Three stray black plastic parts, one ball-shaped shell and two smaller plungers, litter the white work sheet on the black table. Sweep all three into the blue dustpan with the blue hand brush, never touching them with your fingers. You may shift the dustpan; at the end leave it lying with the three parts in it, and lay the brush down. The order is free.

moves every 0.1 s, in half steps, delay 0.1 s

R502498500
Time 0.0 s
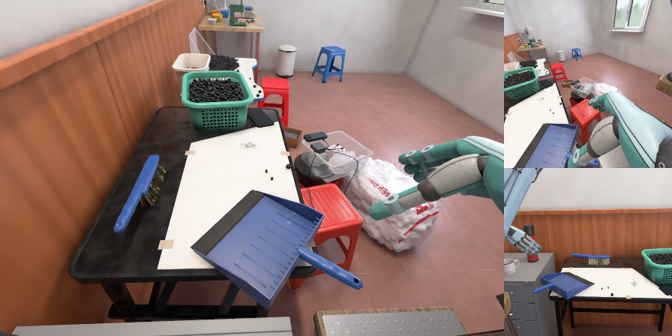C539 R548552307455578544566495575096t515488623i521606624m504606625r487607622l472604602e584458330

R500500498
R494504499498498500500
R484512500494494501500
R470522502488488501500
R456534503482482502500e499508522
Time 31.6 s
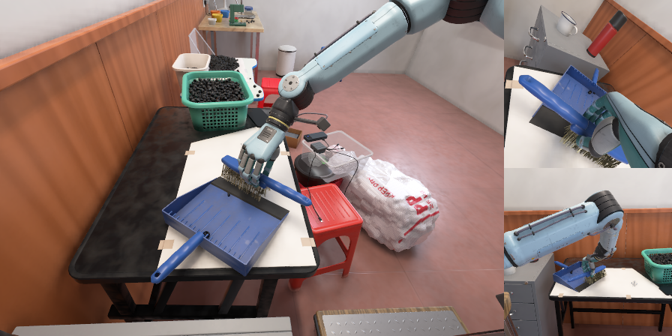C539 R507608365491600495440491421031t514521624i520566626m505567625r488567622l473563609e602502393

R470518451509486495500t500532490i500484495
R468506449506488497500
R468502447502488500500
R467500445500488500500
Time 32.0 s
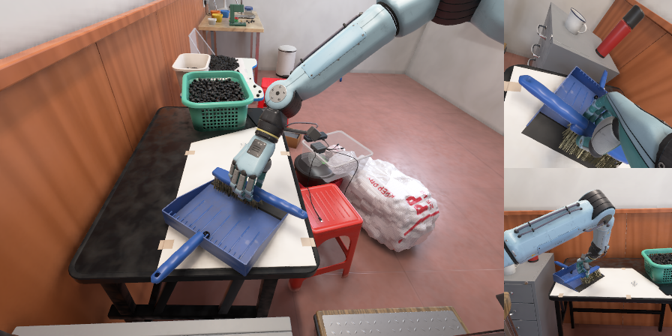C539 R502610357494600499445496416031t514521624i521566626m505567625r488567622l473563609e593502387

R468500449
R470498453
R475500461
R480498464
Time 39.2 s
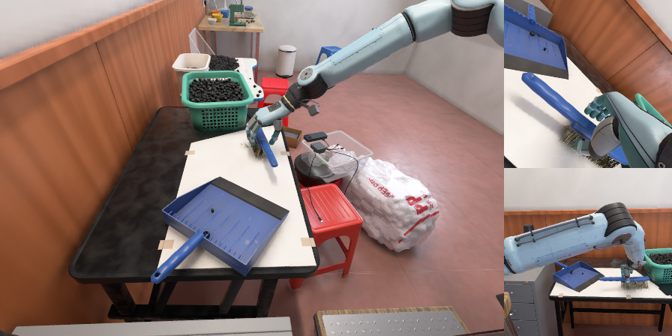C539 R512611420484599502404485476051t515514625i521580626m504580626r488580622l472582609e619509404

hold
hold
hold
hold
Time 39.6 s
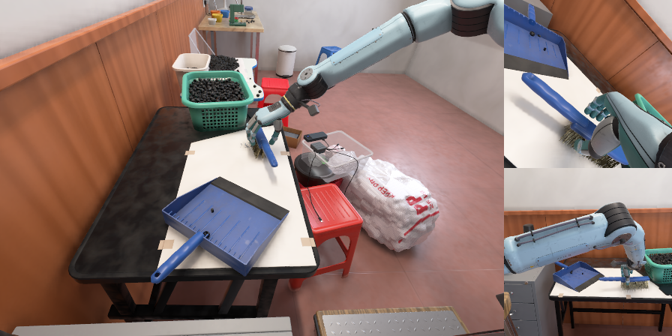C539 R512611420484599502404485476051t515514625i521580626m504580626r488580622l472582609e619509404

hold
hold
hold
hold
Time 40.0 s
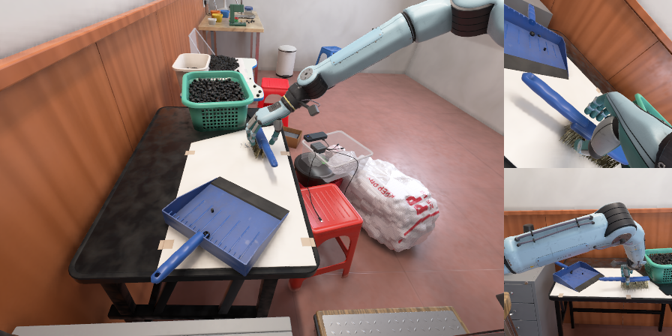C539 R512611420484599502404485476051t515514625i521580626m504580626r488580622l472582609e619509404

hold
hold
hold
hold
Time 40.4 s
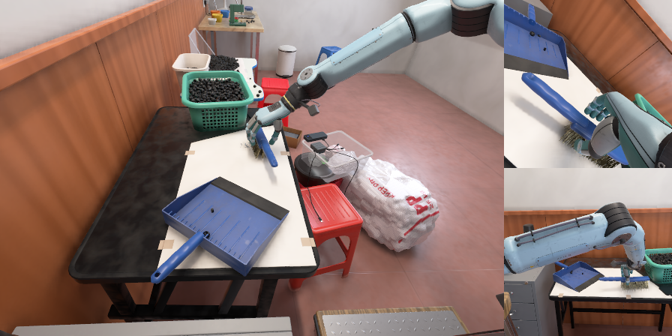C539 R512611420484599502404485476051t515514625i521580626m504580626r488580622l472582609e619509404

hold
hold
hold
hold
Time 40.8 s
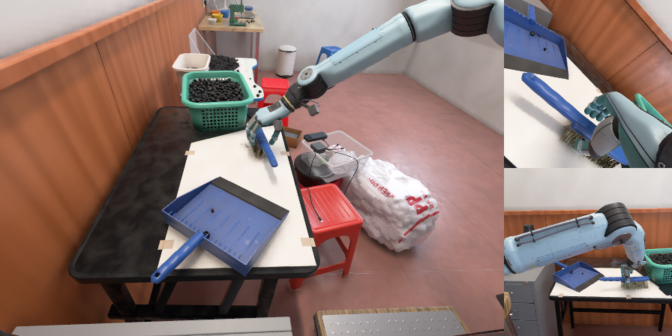C539 R512611420484599502404485476051t515514625i521580626m504580626r488580622l472582609e619509404

hold
hold
hold
hold
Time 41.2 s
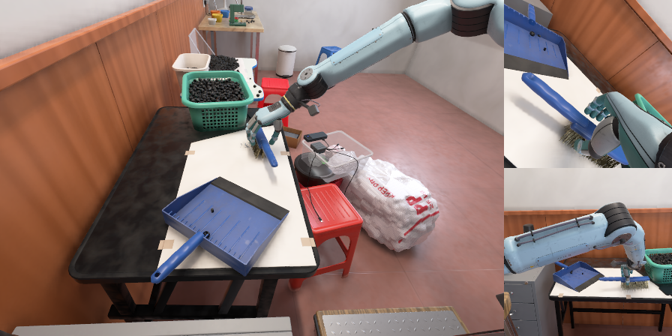C539 R512611420484599502404485476051t515514625i521580626m504580626r488580622l472582609e619509404

R504476500t500499500i500501500m500501500r500501500l500501500
R508454501t500496500i500504500m500504500r500504500l500504500
R512432501t500492500i500508500m500507500r500508500l500506500
R516422498498500504500t500490500i500510500m500510500r500510500l500509498
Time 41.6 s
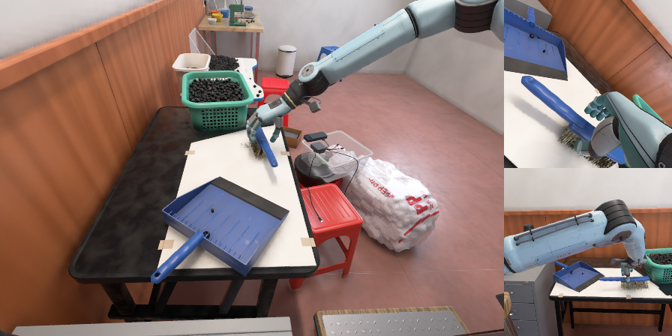C539 R513606420484599502404485476059t515510625i521584626m504584626r488584622l472587610e621505403

R525414491495500513500t500489500i500510500m500511500r500511500l500509497
R536410484491498523500t500489500i500510500m500511500r500511500l500508497
R546410476488498534500
R549414470485498542500l500504498
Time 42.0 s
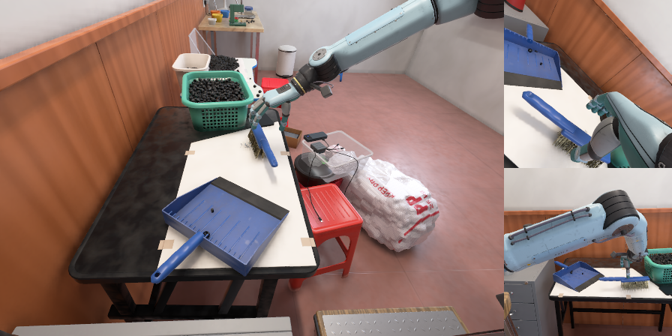C539 R517592418474597498406474476086t515496625i521597626m504597626r488598622l472597606e634500406

R551420468483498546500
R551426468483500546500
R543436475485500540500
R534448480488500532500
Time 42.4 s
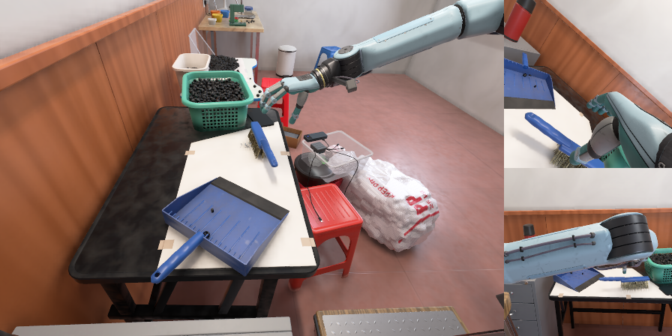C539 R524580413452587490415451479088t515495625i521598626m504598626r488599622l472599605e658513411

R521466487
hold
R503492496498500504500
hold
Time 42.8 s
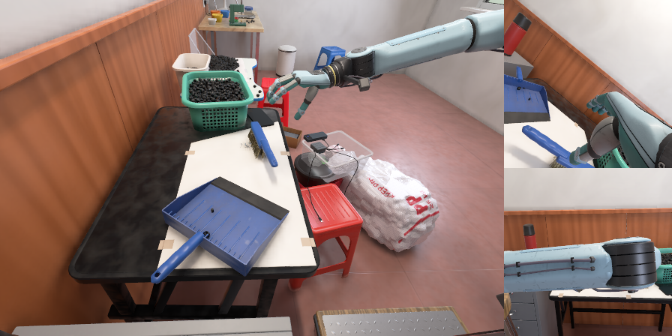C539 R526576411445582487420443481088t515495625i521598626m504598626r488599622l472599605e665518412

hold
hold
hold
hold
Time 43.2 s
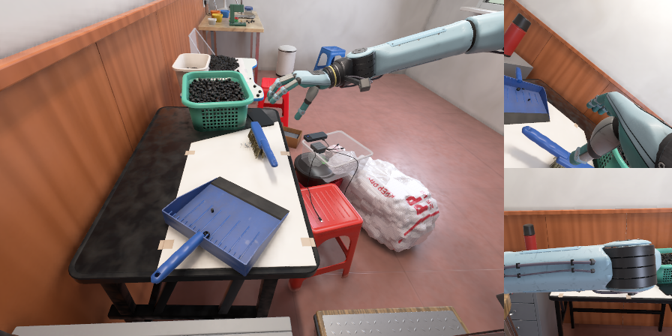C539 R526576411444582487420443481088t515495625i521598626m504598626r488599622l472599605e665519412

R498500496
R497500494
hold
hold
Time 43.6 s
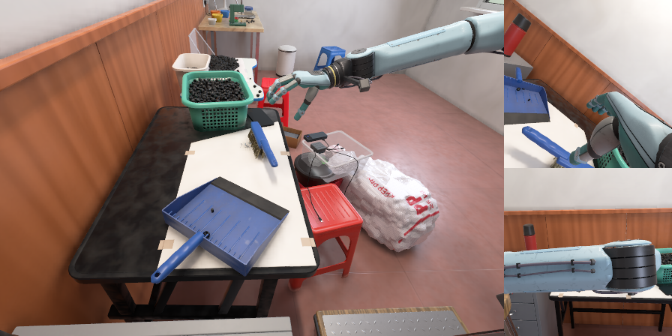C539 R526576411444582487420443481088t515495625i521598626m504598626r488599622l472599605e665519412

R500498498
hold
hold
hold
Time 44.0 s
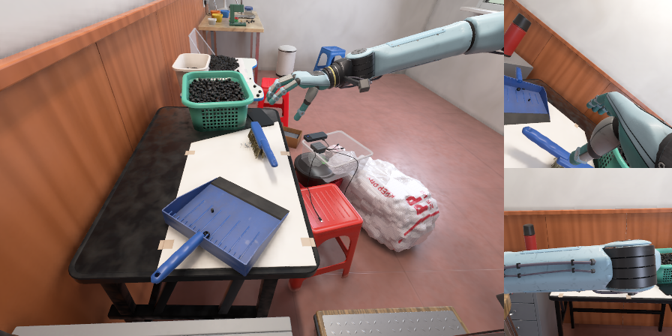C539 R526576411444582487420443481088t515495625i521598626m504598626r488599622l472599605e665519412

hold
hold
hold
hold
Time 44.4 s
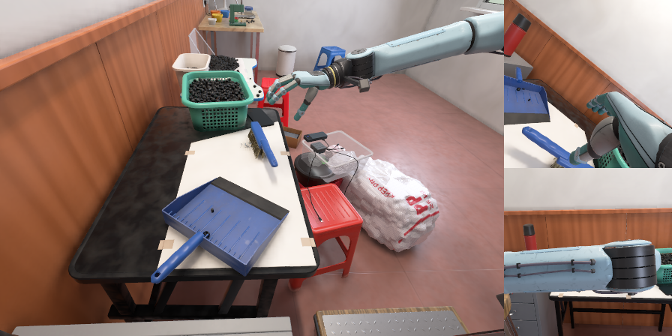C539 R526576411444582487420443481088t515495625i521598626m504598626r488599622l472599605e665519412

hold
hold
hold
hold
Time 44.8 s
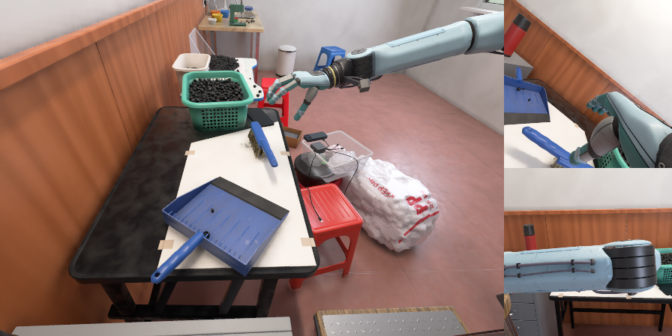C539 R526576411444582487420443481088t515495625i521598626m504598626r488599622l472599605e665519412

hold
hold
hold
hold
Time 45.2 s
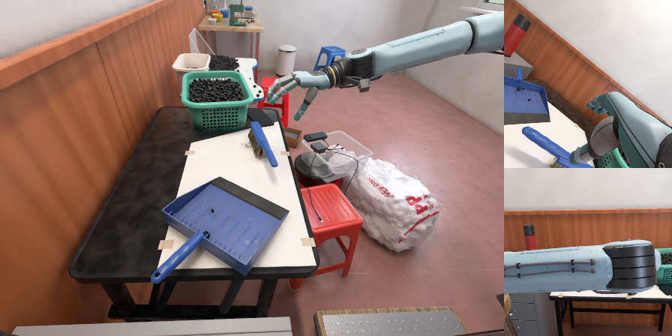C539 R526576411444582487420443481088t515495625i521598626m504598626r488599622l472599605e665519412

hold
hold
hold
hold
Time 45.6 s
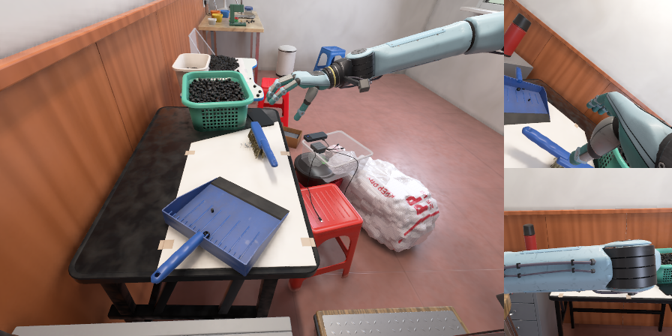C539 R526576411444582487420443481088t515495625i521598626m504598626r488599622l472599605e665519412

done
